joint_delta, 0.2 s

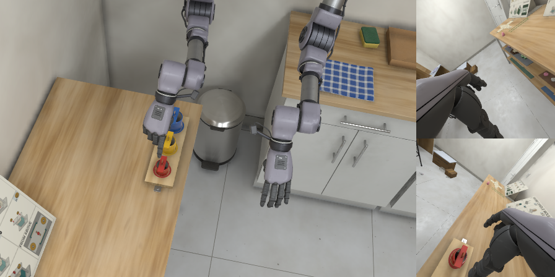R joints 1 0 95 -9 -61 15, 491 -296 193, -1 0 -100, 97 -23 0, 61, tips 15 -5 125, 25 98 126, 5 43 74, -11 40 66, -27 38 59. L joints 27 -13 63 164 54 -172, 621 29 202, 0 0 -100, -100 0 0, 96, tips 15 12 123, 26 -105 124, 5 -106 125, -16 -106 122, -40 -102 103. Torso joints 714. Base. Camera 1366 -219 1452, -58 4 -81, -6 99 10

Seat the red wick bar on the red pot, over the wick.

done
